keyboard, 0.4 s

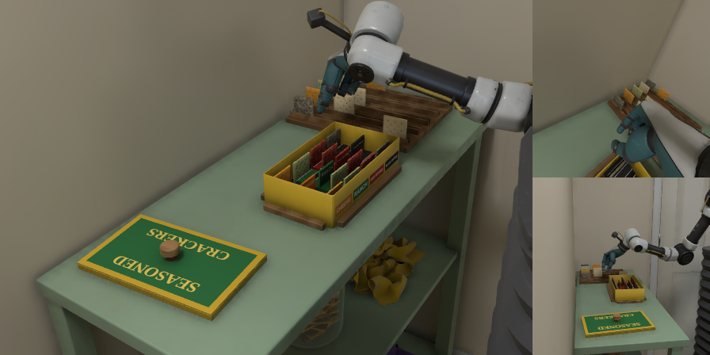R 83 485 1107, -40 91 1, 7 2 100, 4, tips 16 33 124, 16 61 125, 6 44 74, -10 40 66, -22 39 59. Base. Camera 589, -3 50 86, 100 5 0

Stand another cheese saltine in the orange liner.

> f1 w94 i2 e22
